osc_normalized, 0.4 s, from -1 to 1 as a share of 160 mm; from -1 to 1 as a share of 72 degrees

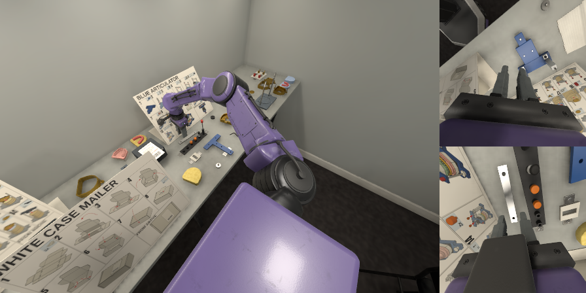R 610 -390 64, 0 0 -100, -99 13 0, 29. L 400 400 212, 0 0 -100, 69 72 0, 20. Base. Head -53 52. Camera 96 -60 673, 37 -49 -79, -80 -60 0

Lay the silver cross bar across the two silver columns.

[0.003, 0.005, -0.058, 0.000, 0.000, 0.000, 0.37, 0.000, 0.000, 0.000, 0.000, 0.000, 0.000, 0.57, 0.000, 0.000, 0.000, 0.000, 0.000]
